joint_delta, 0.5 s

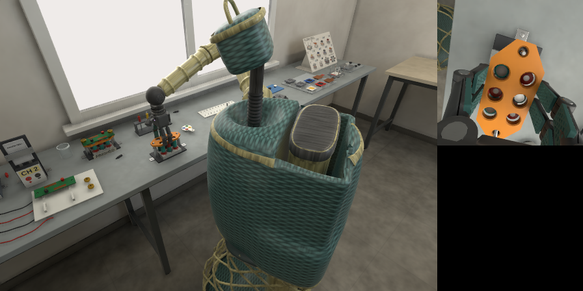R joints 130 47 51 128 107 69 3, 573 -177 945, 1 0 -100, 91 -42 1, 72. Torso joints 565. Base. Camera -150 647 1637, 37 -73 -58, -90 -43 -3

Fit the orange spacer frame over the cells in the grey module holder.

R491498492502485490506490 B500500500
